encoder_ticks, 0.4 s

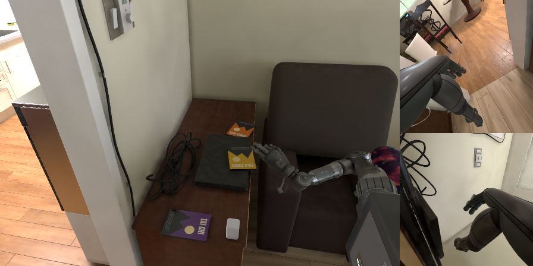R joints -25 65 135 -60 -65 68, 465 -621 855, 64 -76 -13, 48 26 84, 76, tips 18 9 148, 28 103 149, 8 102 149, -12 48 78, -26 46 71. L joints 45 19 102 16 -108 15, 729 265 759, 0 0 -100, -100 0 0, 114, tips 18 13 147, 25 -124 148, 5 -125 149, -15 -125 145, -33 -123 122. Torso joints 475. Camera 516 510 1719, 18 -81 -56, -98 -20 -3
1767,2784,3584,1368,1310,2820,76,18,9,148,28,103,149,8,102,149,-12,48,78,-26,46,71,2554,2263,3214,2231,819,2224,114,18,13,147,25,-124,148,5,-125,149,-15,-125,145,-33,-123,122,475

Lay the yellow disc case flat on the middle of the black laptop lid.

1816,2981,3570,1696,1268,2688,75,18,9,148,28,102,149,8,102,149,-12,48,79,-25,46,71,2554,2263,3214,2232,819,2224,114,18,13,147,25,-124,148,5,-125,149,-15,-125,145,-33,-123,122,475
